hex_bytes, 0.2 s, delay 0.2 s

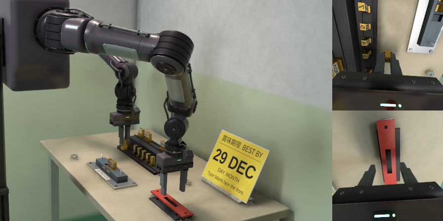R 50 599 1370, 0 100 0, -86 0 -50, 58. L -142 582 1786, 0 100 0, -87 0 -50, 12. Base. Camera 1513, 1 24 97, 100 -5 0

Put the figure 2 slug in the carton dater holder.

8008008008008008007859879C97D1800800800FFF800800800
